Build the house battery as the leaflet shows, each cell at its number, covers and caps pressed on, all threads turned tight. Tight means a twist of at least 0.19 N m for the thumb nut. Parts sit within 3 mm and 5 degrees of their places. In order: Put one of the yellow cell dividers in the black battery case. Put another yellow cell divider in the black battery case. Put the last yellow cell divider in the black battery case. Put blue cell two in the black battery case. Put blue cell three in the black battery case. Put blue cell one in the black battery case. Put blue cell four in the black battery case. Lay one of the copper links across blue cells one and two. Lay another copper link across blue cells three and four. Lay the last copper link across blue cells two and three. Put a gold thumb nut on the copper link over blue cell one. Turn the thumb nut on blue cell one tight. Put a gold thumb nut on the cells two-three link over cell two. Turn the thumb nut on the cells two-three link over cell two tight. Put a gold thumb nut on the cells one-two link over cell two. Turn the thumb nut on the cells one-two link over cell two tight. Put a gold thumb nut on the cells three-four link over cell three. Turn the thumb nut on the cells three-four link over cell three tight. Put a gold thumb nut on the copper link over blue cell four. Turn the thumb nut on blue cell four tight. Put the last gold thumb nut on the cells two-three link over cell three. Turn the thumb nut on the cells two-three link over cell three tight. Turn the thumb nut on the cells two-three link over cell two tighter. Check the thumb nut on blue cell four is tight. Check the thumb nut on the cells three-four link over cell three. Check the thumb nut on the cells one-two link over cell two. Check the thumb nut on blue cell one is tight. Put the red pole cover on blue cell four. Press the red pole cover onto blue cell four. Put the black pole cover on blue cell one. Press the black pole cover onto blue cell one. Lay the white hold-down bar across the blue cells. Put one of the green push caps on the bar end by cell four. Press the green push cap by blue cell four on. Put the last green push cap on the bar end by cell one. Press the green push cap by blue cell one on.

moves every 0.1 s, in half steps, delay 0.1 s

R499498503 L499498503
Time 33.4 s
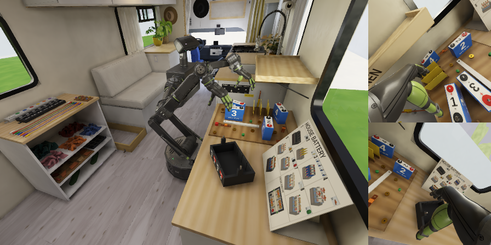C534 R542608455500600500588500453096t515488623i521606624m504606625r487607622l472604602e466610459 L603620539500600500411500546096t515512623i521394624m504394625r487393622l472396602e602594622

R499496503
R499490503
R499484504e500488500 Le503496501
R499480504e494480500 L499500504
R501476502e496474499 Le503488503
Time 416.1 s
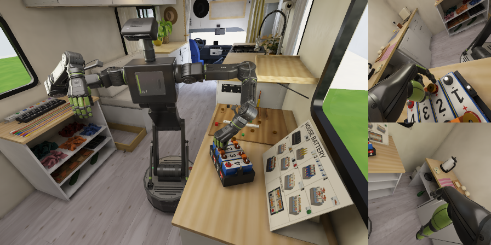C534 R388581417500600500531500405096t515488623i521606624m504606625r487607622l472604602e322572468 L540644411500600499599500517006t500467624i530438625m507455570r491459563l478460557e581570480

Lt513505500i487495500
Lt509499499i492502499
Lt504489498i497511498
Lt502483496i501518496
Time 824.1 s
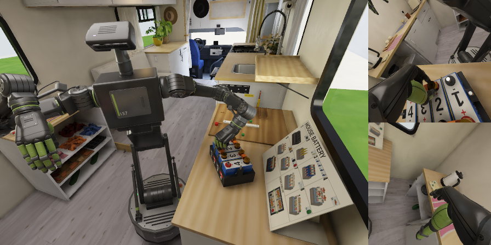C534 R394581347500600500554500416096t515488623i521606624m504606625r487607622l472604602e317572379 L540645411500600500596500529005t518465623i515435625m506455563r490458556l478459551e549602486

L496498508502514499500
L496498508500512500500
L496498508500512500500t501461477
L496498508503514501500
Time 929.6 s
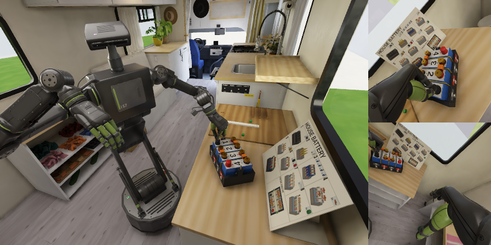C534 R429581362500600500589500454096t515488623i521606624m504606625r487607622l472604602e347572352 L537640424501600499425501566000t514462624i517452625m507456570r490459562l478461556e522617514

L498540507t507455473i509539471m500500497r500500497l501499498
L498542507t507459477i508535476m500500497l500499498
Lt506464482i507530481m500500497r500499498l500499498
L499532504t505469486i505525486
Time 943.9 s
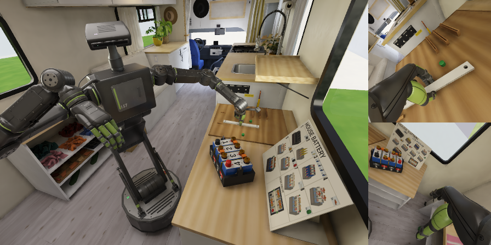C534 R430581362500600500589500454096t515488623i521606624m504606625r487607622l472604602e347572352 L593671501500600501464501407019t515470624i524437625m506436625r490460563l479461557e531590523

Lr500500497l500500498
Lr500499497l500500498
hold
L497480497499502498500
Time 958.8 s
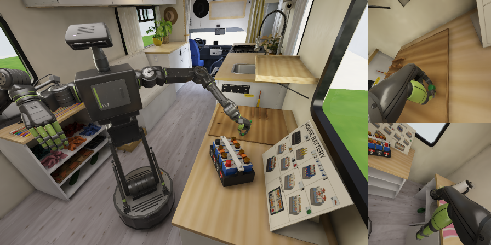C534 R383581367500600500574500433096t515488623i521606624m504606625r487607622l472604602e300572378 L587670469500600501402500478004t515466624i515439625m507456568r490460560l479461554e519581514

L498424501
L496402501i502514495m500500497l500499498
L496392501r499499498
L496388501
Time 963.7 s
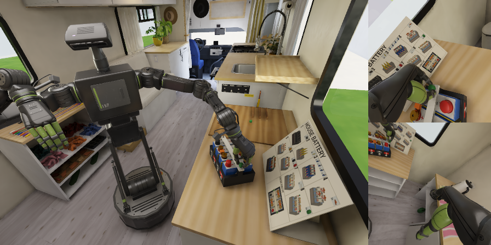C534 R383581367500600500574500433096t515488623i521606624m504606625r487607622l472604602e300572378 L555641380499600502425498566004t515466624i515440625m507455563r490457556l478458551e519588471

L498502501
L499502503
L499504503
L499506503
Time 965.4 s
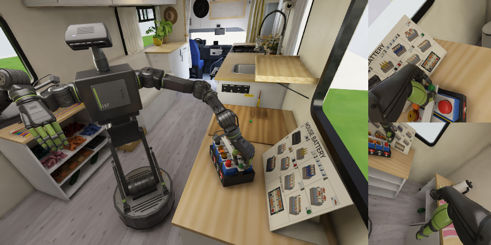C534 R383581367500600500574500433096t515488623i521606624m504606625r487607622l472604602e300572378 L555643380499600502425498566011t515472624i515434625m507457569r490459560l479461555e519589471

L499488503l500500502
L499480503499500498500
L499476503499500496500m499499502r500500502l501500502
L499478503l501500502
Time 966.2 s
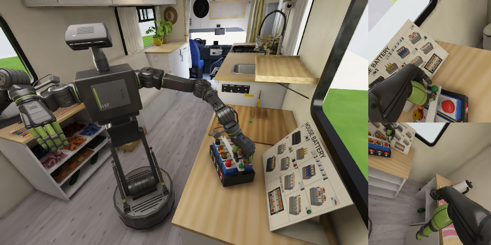C534 R383581367500600500574500433096t515488623i521606624m504606625r487607622l472604602e300572378 L555639380501600501425500566012t515472624i515434625m506456574r490460566l479461560e520587472

Lt500496500i501505500
hold
Li501505500
Lt500497500i500505500
Lt500497500i500505500
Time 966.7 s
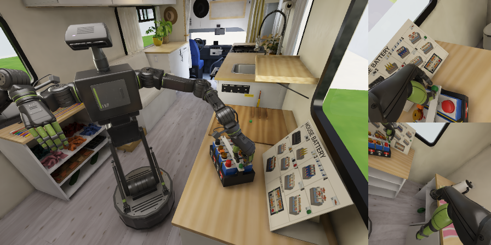C534 R383581367500600500574500433096t515488623i521606624m504606625r487607622l472604602e300572378 L555639380501600501425500566006t515469624i516439626m506456574r490460566l479461560e520587472

Lt500497500i500505500
Lt500497500i501506500
Lt500497501i501506500
Lt500497500
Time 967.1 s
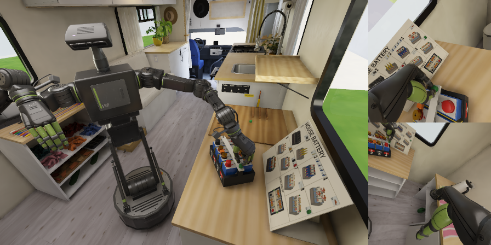C534 R383581367500600500574500433096t515488623i521606624m504606625r487607622l472604602e300572378 L555639380501600501425500566000t515465624i516444626m506456574r490460566l479461560e520587472

Lt499496500
Lt500495500
L499496503t500495500
Li500502500
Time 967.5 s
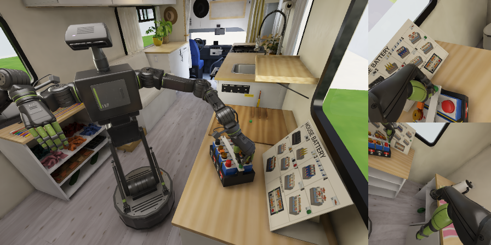C534 R383581367500600500574500433096t515488623i521606624m504606625r487607622l472604602e300572378 L555639380501600501425500566000t515461625i517448626m506456574r490460566l479461560e520587472

Lt501487495i502514495m500500499r500500499l500500499
Lt500494498i501508498m500500497r500500497l501500497
Lt500496499i500504499
Lt500497499i500501499m500500497r500500497
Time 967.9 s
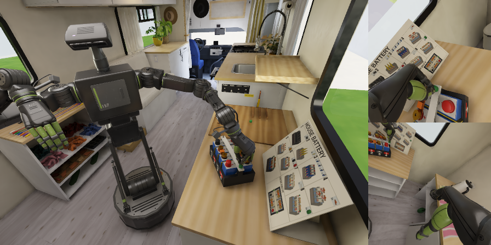C534 R383581367500600500574500433096t515488623i521606624m504606625r487607622l472604602e300572378 L555639380501600501425500566000t515460625i517450625m506456573r490460565l479461558e520587472

Li500501500m500500499r500499499l500499500
Lt501494498i501504499m500500499l500499500
L499502503m500500499r500499499l500499499
L499506503m500500498
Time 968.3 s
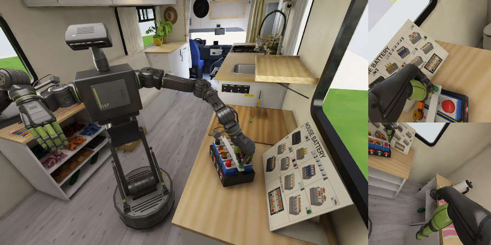C534 R383581367500600500574500433096t515488623i521606624m504606625r487607622l472604602e300572378 L555639380501600501425500566000t515459624i517448626m506456570r490459563l479460557e520587472

L499510503r500500498
L496514501t501492497i502510496r500500499
L497520503m500500501r500500501
L497528503i501511496l500500501
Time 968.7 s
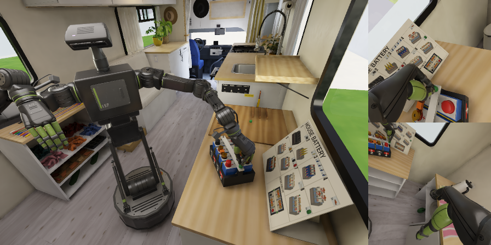C534 R383581367500600500574500433096t515488623i521606624m504606625r487607622l472604602e300572378 L555640380501600500425501566000t515459624i518448626m506456569r490459561l479460556e519588472

L497534503m500500502
L496538506t501492498
L498540505
L498538505
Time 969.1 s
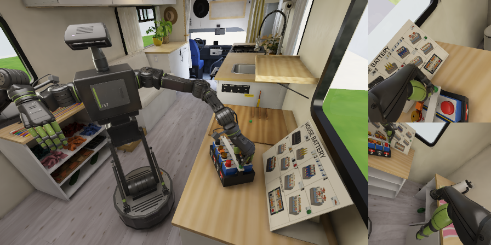C534 R382581367500600500574500433096t515488623i521606624m504606625r487607622l472604602e300572378 L555640380502600499425502566000t514459624i517449626m506456570r490459562l479460557e519588471

L498526505
L498514505
L498502505
L498490505e503488501
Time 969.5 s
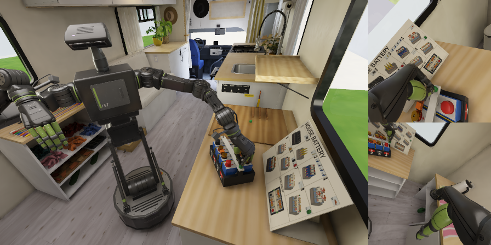C534 R383581367500600500574500433096t515488623i521606624m504606625r487607622l472604602e300572378 L555640380501600500425501566000t514459624i517449626m506456571r490459562l479460557e519588471

L498488505
Lt502491497i502508497
Lt502490497i502509497
Lt502489496i502510496
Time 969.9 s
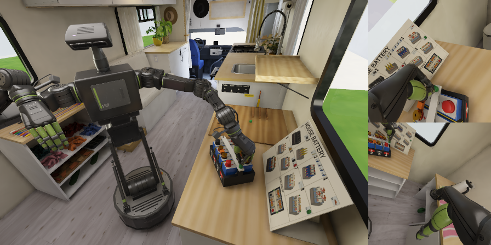C534 R383581367500600500574500433096t515488623i521606624m504606625r487607622l472604602e300572378 L555639380501600501425500566000t514459624i517449625m506456571r490459562l479460557e520587472

Li501511496
Lt501495498i500505498m500500501r500501501l500501501
L498498501t501507500i499493500m500500502r500500502l500500501
L498498501t501514500i498483500m500500503r500501503l500500502
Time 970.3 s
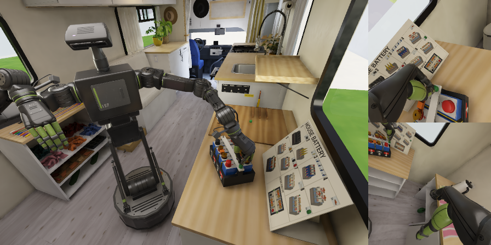C534 R383581367500600500574500433096t515488623i521606624m504606625r487607622l472604602e300572378 L555639380501600501425500566000t514461624i517449626m506456572r490459563l478460557e520587472

Lt501513500i498481501m500500503
Li499488500
Lt500504500
Li500500499l501501501
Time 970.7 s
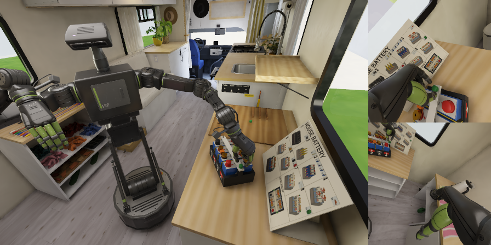C534 R383581367500600500574500433096t515488623i521606624m504606625r487607622l472604602e300572378 L555639380501600501425500566014t515474624i516432626m506456574r490460566l478460559e520587472

hold
L498502501
L498508501
L499514503
L499516503
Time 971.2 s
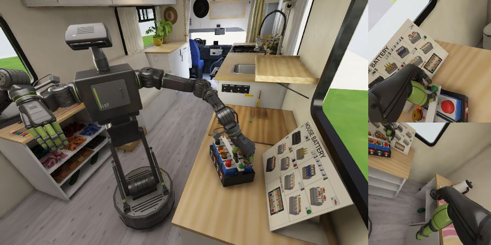C534 R383581367500600500574500433096t515488623i521606624m504606625r487607622l472604602e300572378 L555640380501600501425500566015t515474624i515432625m506456574r490460566l479461560e519588471

L499514503
L498508501
hold
hold
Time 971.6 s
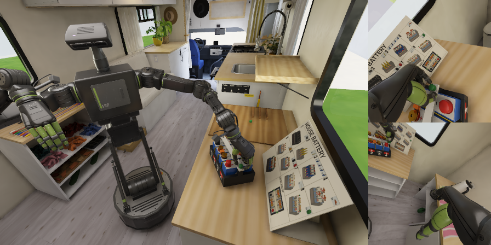C534 R383581367500600500574500433096t515488623i521606624m504606625r487607622l472604602e300572378 L555643380501600501425500566015t515474624i515432625m506456574r490460566l479461560e519588471

hold
Lt500495500i500504500
hold
Lt500495500
Lt500496500i500504500
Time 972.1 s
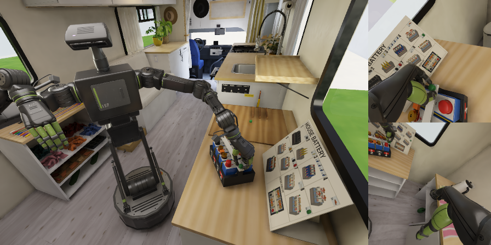C534 R383581367500600500574500433096t515488623i521606624m504606625r487607622l472604602e300572378 L555643380501600501425500566009t515469624i516436625m506456574r490460566l479461560e519589471

Lt500496500i500504500
Lt500496500i500504500
Lt500497499
Lt501490497i502510497m500500498r500499498l500500498
Lt502483494i503517494m500500497r500500497
Lt502481493i503519492m500500497l501500497
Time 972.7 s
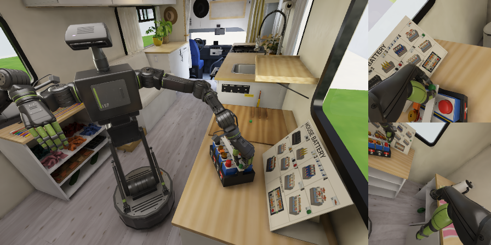C534 R383581367500600500574500433096t515488623i521606624m504606625r487607622l472604602e300572378 L555644380501600501425500566004t515466624i516440625m506456572r491460564l479461558e519589471

Lt502480493i503519493m500500497r500500497
Lm500500497r500500497l501500497
Lm500500497
Lm500500497r500500497l500500498
Lm500500497l500500498
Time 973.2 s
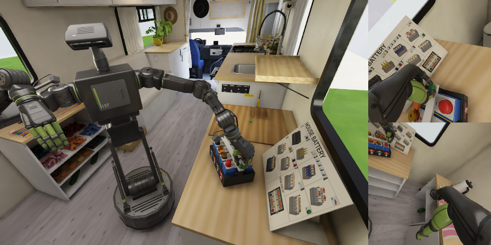C534 R383581367500600500574500433096t515488623i521606624m504606625r487607622l472604602e300572378 L555644380501600501425500566003t515466624i517440625m506456568r491460560l479461554e519589471

Lm500500497r499500497l500500498
hold
Lm500500497r499499498l500499499
L496496501
hold
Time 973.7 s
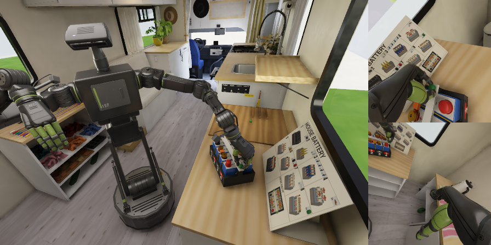C534 R383581367500600500574500433096t515488623i521606624m504606625r487607622l472604602e300572378 L555644380501600501425500566003t515466624i517440625m506456565r490460557l479461552e519589471

Lt503481493m500499499r500498499l500499499
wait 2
L498494501
hold
L496492499
hold
L498492501
hold
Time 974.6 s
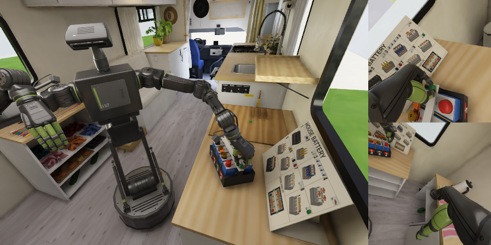C534 R383581367500600500574500433096t515488623i521606624m504606625r487607622l472604602e300572378 L555643380501600501425500566004t516466624i517440625m506455563r490458556l478459551e519588471

hold
L496496501
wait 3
Lt502488496i500512496
L496492501t500498499i500502499
Lt500502500i500498500
L498492501t500504500i501497500
Lt500507500i500494500m500501502r500501501l500500501
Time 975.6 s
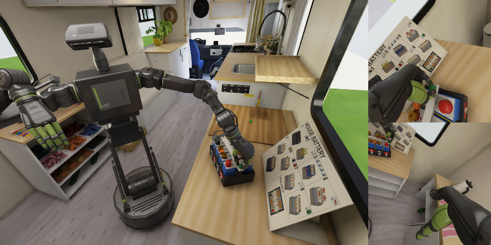C534 R383581367500600500574500433096t515488623i521606624m504606625r487607622l472604602e300572378 L555643380501600501425500566007t515468624i517437626m506455563r490458556l478459551e519588471

Lt500507500i499494500m500501505r500503503l501502503
Lt500504500i499497500m500502507r500501506l501502505
Li499499500m500501507r500501505l500501503
Li499500500m500500506l500500502
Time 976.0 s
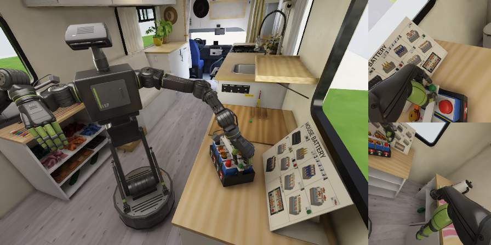C534 R383581367500600500574500433096t515488623i521606624m504606625r487607622l472604602e300572378 L555643380501600501425500566015t515475624i516432626m506457569r490460561l479461555e519588471

Lm500500502r500500502l500500502
L498496501m500500502r500500502
L498490501m500500502r500500502
L499472503r500500502l501500502
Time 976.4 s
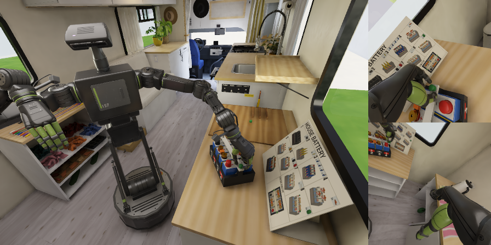C534 R383581367500600500574500433096t515488623i521606624m504606625r487607622l472604602e300572378 L555642380501600501425500566015t515475624i515432626m506457573r490460564l478461557e519588471

L499442503r500500502
L499430503
L497456503l500500501
hold
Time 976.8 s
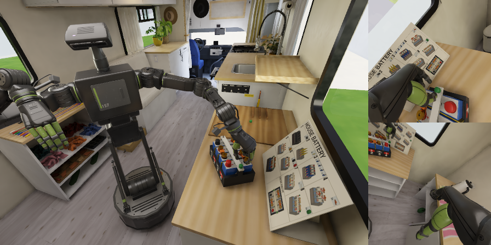C534 R383581367500600500574500433096t515488623i521606624m504606625r487607622l472604602e300572378 L555633380501600501425500566015t515475624i515432626m506457574r490460566l479461559e520585472

hold
hold
hold
hold
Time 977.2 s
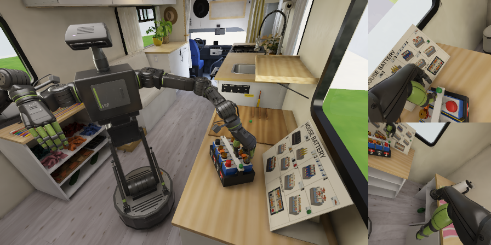C534 R383581367500600500574500433096t515488623i521606624m504606625r487607622l472604602e300572378 L555631380500600501425500566015t515475624i515432626m506457574r490460566l479461559e520585472

L501498502
hold
hold
hold
B497505504
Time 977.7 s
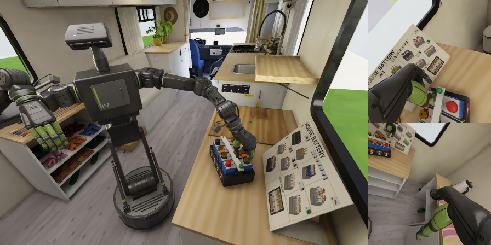C534 R383581367500600500574500433096t515488623i521606624m504606625r487607622l472604602e300572378 L555632380500600501425500566015t515475624i515432626m506457574r490460566l479461559e520585471

B489514513
B480525524
B472534532
B466542539
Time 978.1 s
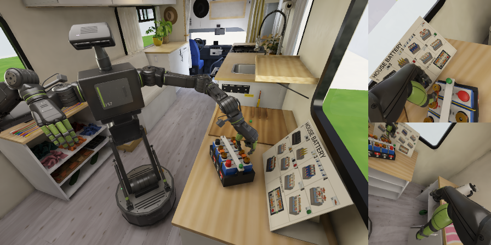C534 R394581376500600501578500438096t515488623i521606624m504606625r487607622l472604602e312572383 L565631400501600502421500561015t515475624i515432626m506457574r490460566l479461559e525584492

B463546543
B462547544
B464544542
B468539537
